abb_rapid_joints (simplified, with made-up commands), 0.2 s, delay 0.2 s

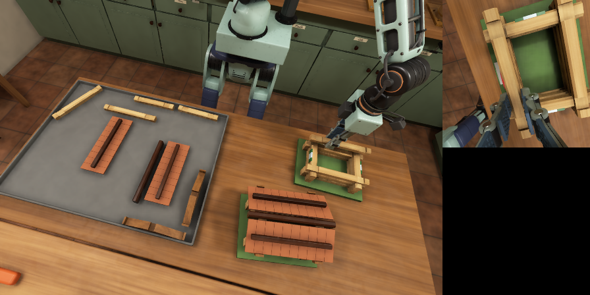R joints -41 37 2 97 2 49 -48, 392 353 101, -7 0 -100, 100 -1 -7, 19. Torso joints 414. Base. Camera 840 53 671, -49 -5 -87, -23 97 8
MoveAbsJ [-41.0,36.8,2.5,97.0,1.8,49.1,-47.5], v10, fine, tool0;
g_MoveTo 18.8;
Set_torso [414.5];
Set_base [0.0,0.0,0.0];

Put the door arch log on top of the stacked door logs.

MoveAbsJ [-43.9,35.7,0.8,100.6,-0.5,43.5,-44.0], v80, fine, tool0;
g_MoveTo 0.0;
